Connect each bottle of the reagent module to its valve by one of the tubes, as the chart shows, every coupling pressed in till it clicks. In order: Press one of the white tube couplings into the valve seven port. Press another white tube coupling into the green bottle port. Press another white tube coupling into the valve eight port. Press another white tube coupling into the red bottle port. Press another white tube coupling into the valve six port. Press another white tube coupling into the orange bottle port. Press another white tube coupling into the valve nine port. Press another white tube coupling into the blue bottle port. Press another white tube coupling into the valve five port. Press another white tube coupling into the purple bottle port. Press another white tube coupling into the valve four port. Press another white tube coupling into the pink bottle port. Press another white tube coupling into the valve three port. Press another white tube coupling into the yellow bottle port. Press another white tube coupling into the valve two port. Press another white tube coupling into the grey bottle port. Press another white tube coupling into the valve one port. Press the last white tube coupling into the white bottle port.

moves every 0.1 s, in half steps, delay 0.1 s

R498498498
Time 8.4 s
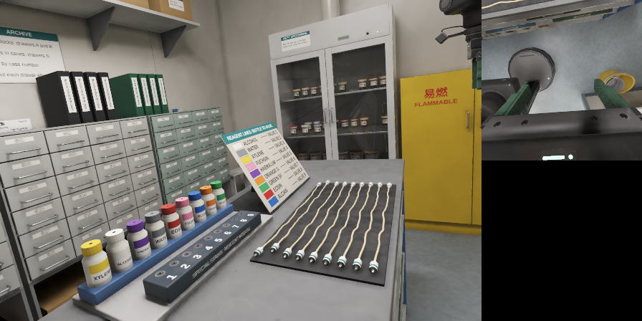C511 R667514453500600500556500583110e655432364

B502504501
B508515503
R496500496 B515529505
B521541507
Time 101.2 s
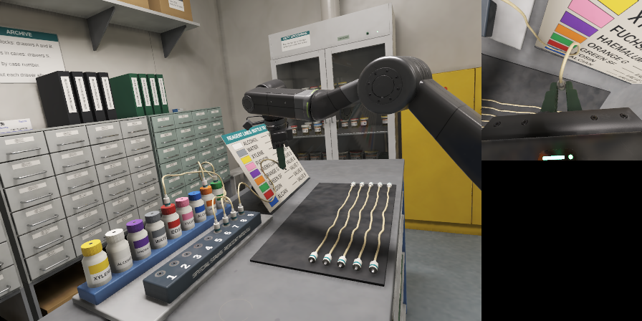C511 R525555474504598521506479597013e572503384

R402480453502516534500
R402480455502516534500
R402482457502516536500
R402484457502516536500
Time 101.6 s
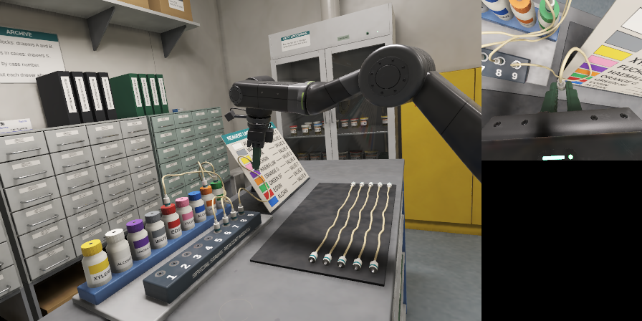C511 R504551464482596523523481595013e570500377

R402484457502516534500
R400490459502516534500
R400494461502516534500
R404496463502516534500
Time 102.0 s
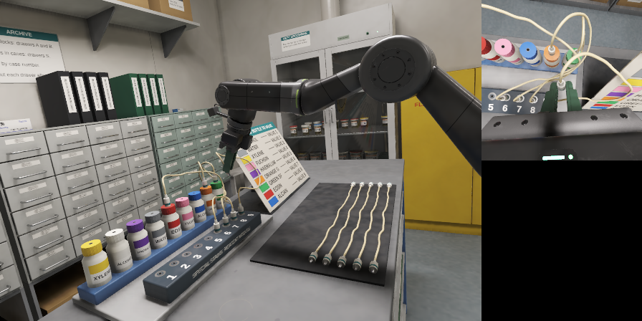C511 R482549455462588528539488591013e567497370

R409502469502516532500
R423508480501512528500
R439514487501510522500
R462514494501506516500
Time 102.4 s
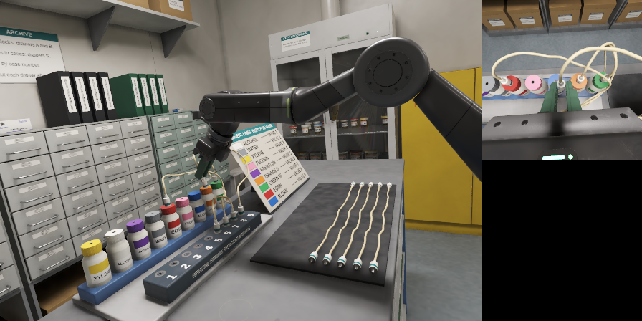C511 R463550449447578533550497586013e562499366

R480510497501504510500
R494502502
hold
hold
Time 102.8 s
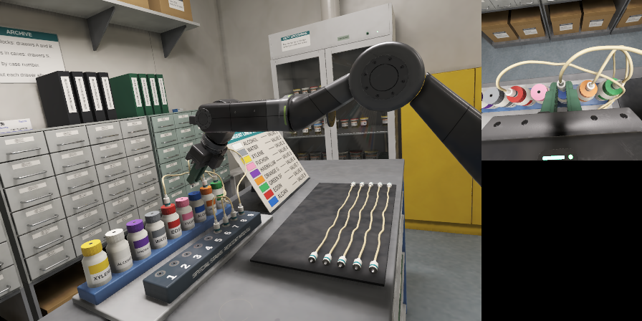C511 R459552449443575535553500585013e560500365

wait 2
R502512500
R502522500
R502526500
R502520498
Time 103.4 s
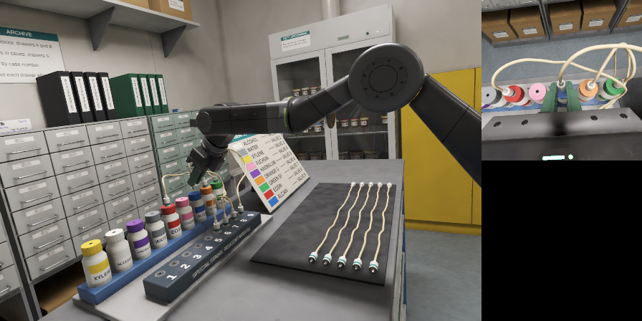C511 R459555449443575535553500585013e560501366

R502518498
R504522496
R504526496
R502530496
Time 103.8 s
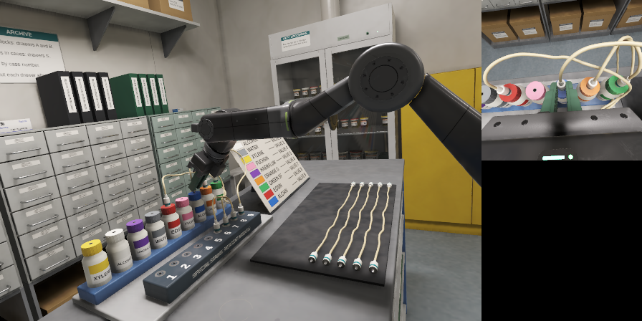C511 R459558449442573536553500585013e560500366

R502530498
hold
R502508498
R502498498
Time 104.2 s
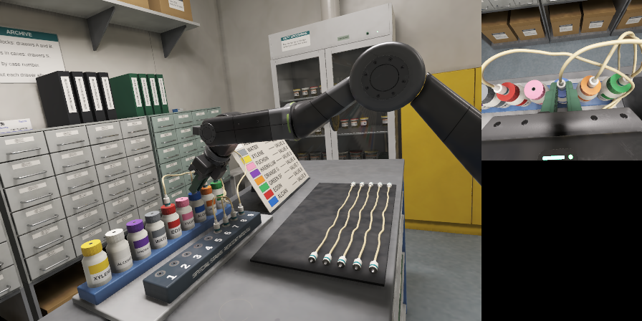C511 R459559449442573536553500585013e560500366

R502494498
hold
hold
hold
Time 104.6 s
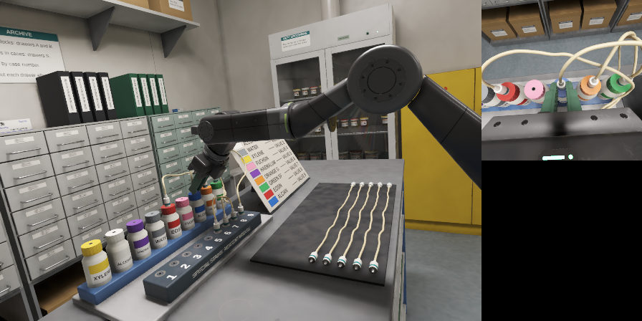C511 R459559449444575535553500585013e559501366

R502494498502500502510
hold
R502494498500500500500
hold
R502500498
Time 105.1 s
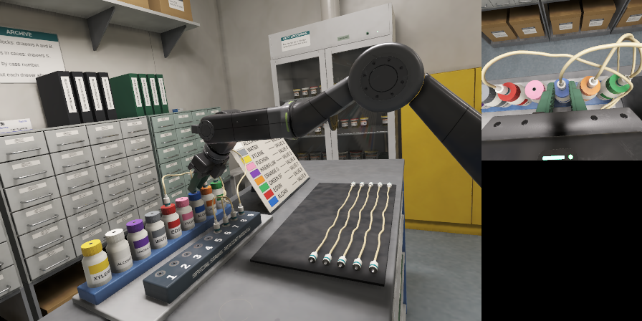C511 R459558449443574535553500585023e560500366

R508492494
R517484489498502500500
R529474481492506498500
R541468476484510495500
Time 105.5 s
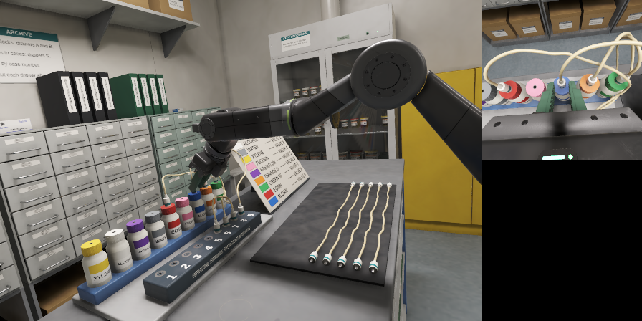C511 R461557448444575535553500585023e561499365

R550472471476516495500
R554478469472520493500
R556484467470520490500
R556488467468522490500
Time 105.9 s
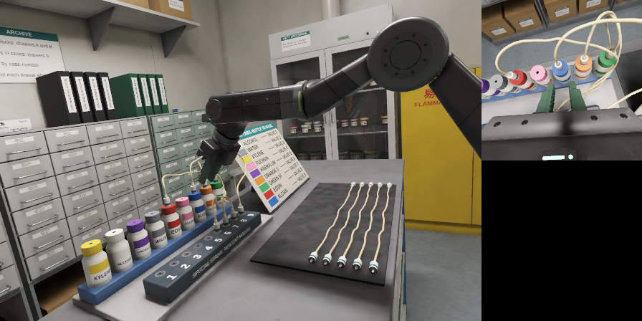C511 R469552443449581530561509579023e567493362

R556492465468522492500
R556498465468522492500
R558502465468522490500
R558506465466522490500
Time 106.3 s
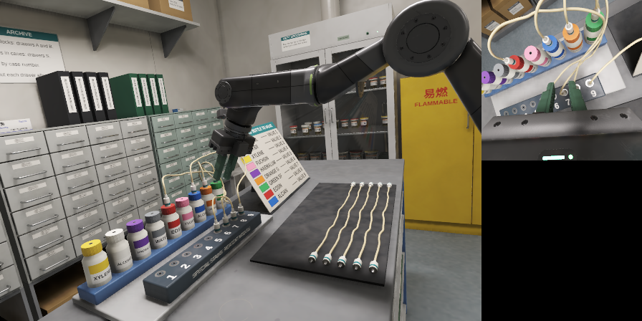C511 R483550435459590516575523562023e572489360

R556506465466522490500
R556510465468520490500
R554512467468520492500
R554512467468522492500
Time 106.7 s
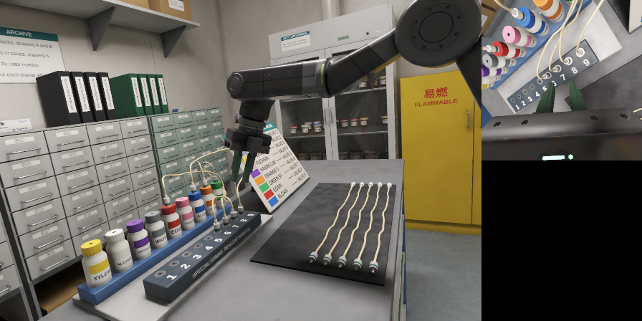C511 R493551429467594502585529545023e577486360

R554514467468522490500
R554518465468522490500
R552518465468522490500
R550518465468520490500
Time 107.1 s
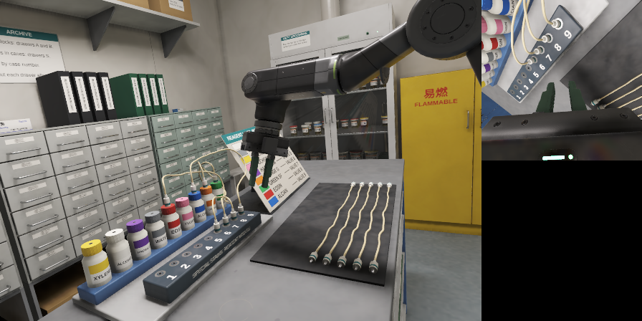C511 R506555421472594482593531520023e582484361

R548522464468520492500
R550522467468522492500
R548522466468522492500
R546524466468522490500
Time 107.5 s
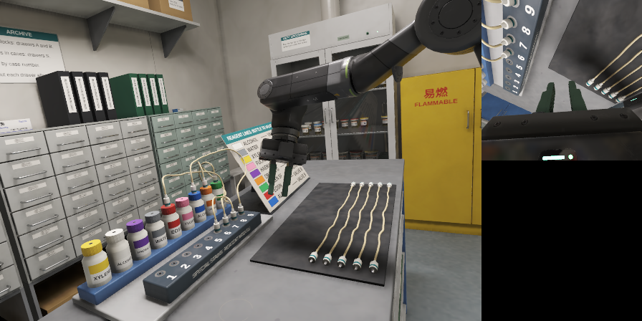C511 R517560414473590465596527497023e586482362

R544528466468522490500
R542530466468520492500
R538532466468520492500
R534534466468522490500
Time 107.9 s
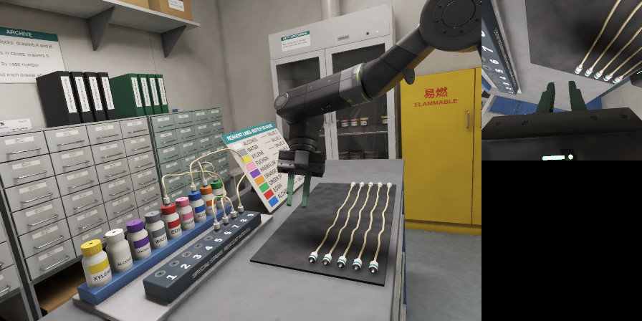C511 R526566407472581449595518476023e589482364

R528536469470520490500
R522534471474518493500
R513528479480514495500
R505518484486510497500
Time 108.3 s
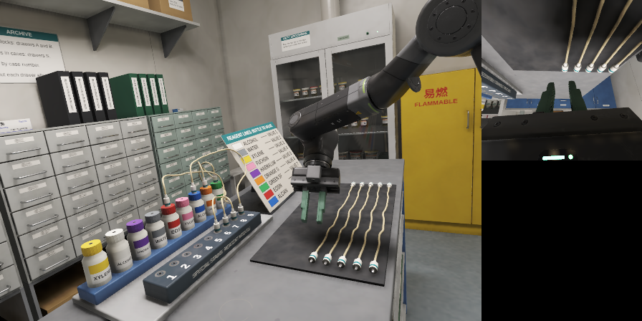C511 R532573401469572438592506461023e590483368

R500510492
R502502496
R502498498500500500500
hold
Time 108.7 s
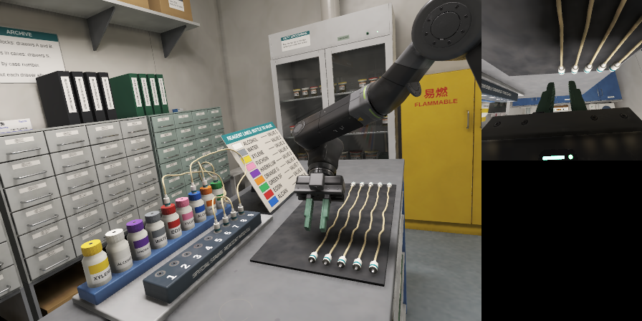C511 R533577399466567434589500455023e590484370

R500500496
R493506484500502500500
R485514471500504500500
R482526463500506500500
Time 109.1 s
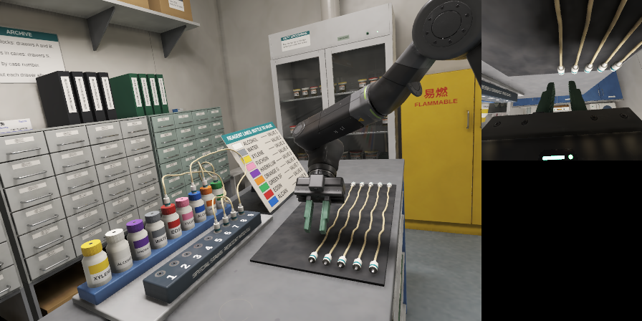C511 R532578397466567434589500454023e590484369

R482534465500506500500
R489534477
R497530490500502500500
R500522496
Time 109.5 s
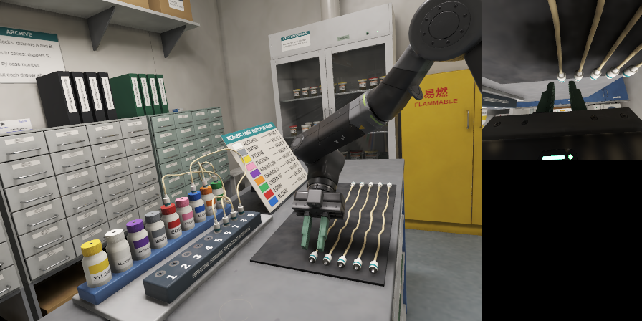C511 R529585391464567435587500451023e587484368

R500516498
hold
hold
R502498498502500500477
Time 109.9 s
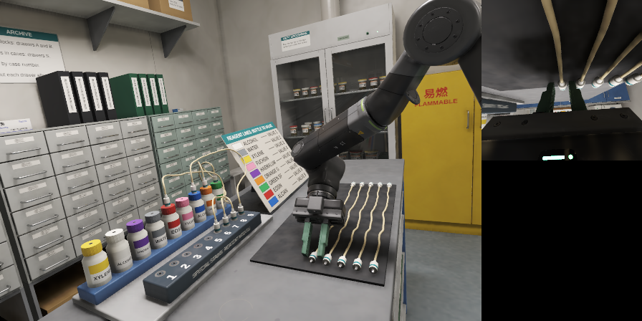C511 R528588391463567435587500450023e586486369

hold
R502500498500500500500
hold
hold
